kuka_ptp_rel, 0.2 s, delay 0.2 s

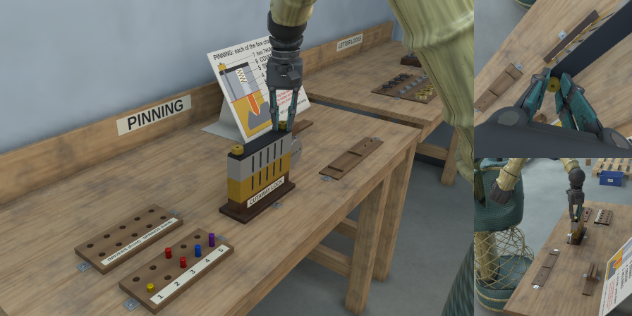R joints 149 -14 -53 117 38 -59 10, 529 -518 183, -1 0 -100, 98 21 -1, 21. Torso joints 499. Camera 303 390 564, 31 -83 -46, -94 -35 -1

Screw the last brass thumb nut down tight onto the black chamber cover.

PTP_REL {A1 0.16, A2 0.22, A3 -0.05, A4 -0.04, A5 0.25, A6 -0.28, A7 20.08}
GRIP(13.2)
